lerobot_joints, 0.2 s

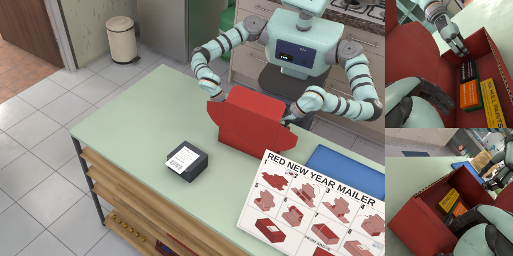R joints 78 48 -42 80 128 -95 -18, 592 -117 60, 0 0 -100, 2 100 0, 18, tips 13 23 105, 18 54 105, 4 54 105. L joints 80 49 -39 93 108 -90 21, 594 91 111, 1 0 -100, -50 86 -1, 34, tips 12 -16 104, 17 -63 105, 4 -63 106. Torso joints 142. Base. Camera 1605 275 1102, -61 -34 -71, -50 87 1
{"right_j1.pos": 78.4, "right_j2.pos": 48.0, "right_j3.pos": -42.0, "right_j4.pos": 79.9, "right_j5.pos": 128.1, "right_j6.pos": -95.4, "right_j7.pos": -17.7, "right_grip.pos": 22, "right_thumb_x.pos": 13.0, "right_thumb_y.pos": 23.1, "right_thumb_z.pos": 104.5, "right_index_x.pos": 17.8, "right_index_y.pos": 53.7, "right_index_z.pos": 105.2, "right_middle_x.pos": 3.9, "right_middle_y.pos": 53.6, "right_middle_z.pos": 105.4, "left_j1.pos": 80.2, "left_j2.pos": 49.2, "left_j3.pos": -38.9, "left_j4.pos": 93.0, "left_j5.pos": 108.4, "left_j6.pos": -90.3, "left_j7.pos": 21.3, "left_grip.pos": 42, "left_thumb_x.pos": 12.2, "left_thumb_y.pos": -16.3, "left_thumb_z.pos": 104.3, "left_index_x.pos": 17.3, "left_index_y.pos": -62.7, "left_index_z.pos": 105.4, "left_middle_x.pos": 3.7, "left_middle_y.pos": -63.4, "left_middle_z.pos": 105.5, "t1.pos": 141.6, "forward.pos": 0.0, "left.pos": 0.0, "turn_left.pos": 0.0}

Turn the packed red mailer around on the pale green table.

{"right_j1.pos": 78.4, "right_j2.pos": 48.1, "right_j3.pos": -42.0, "right_j4.pos": 79.8, "right_j5.pos": 128.2, "right_j6.pos": -95.4, "right_j7.pos": -17.7, "right_grip.pos": 12, "right_thumb_x.pos": 13.0, "right_thumb_y.pos": 27.1, "right_thumb_z.pos": 104.5, "right_index_x.pos": 17.8, "right_index_y.pos": 48.7, "right_index_z.pos": 105.2, "right_middle_x.pos": 3.9, "right_middle_y.pos": 48.6, "right_middle_z.pos": 105.4, "left_j1.pos": 80.4, "left_j2.pos": 47.8, "left_j3.pos": -36.8, "left_j4.pos": 85.0, "left_j5.pos": 120.3, "left_j6.pos": -96.3, "left_j7.pos": 2.7, "left_grip.pos": 43, "left_thumb_x.pos": 12.2, "left_thumb_y.pos": -15.6, "left_thumb_z.pos": 104.4, "left_index_x.pos": 17.2, "left_index_y.pos": -63.1, "left_index_z.pos": 105.4, "left_middle_x.pos": 3.7, "left_middle_y.pos": -63.6, "left_middle_z.pos": 105.6, "t1.pos": 141.6, "forward.pos": 0.0, "left.pos": 0.2, "turn_left.pos": 0.0}
